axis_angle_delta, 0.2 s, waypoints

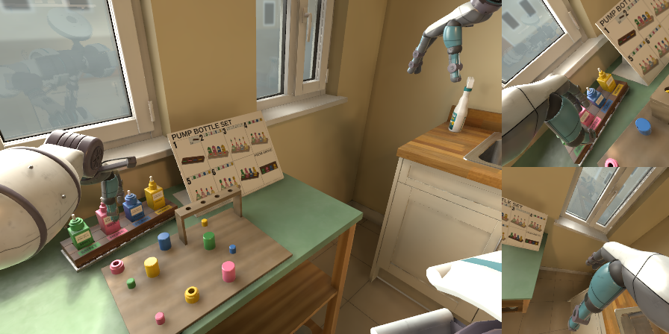R 705 -280 1320, 0 0 -100, 100 0 0, 119, tips 21 -14 152, 30 130 154, 6 130 155. L 744 612 1009, 5 2 -100, -99 -11 -5, 53, tips 22 -21 153, 34 -95 155, 9 -94 154. Base. Camera 36 399 1455, 86 -21 -46, -24 -97 -2

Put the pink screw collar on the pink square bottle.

right position: 0.1 -0.1 0.0
left position: -4.8 0.8 -2.3; rotation: 0.01 0.02 1.00 13.2; gripper: 5.3; thumb: 0.0 0.0 0.0; index: 0.0 0.0 0.0; middle: -0.1 -0.1 0.0
base: 0.0 0.0 0.0
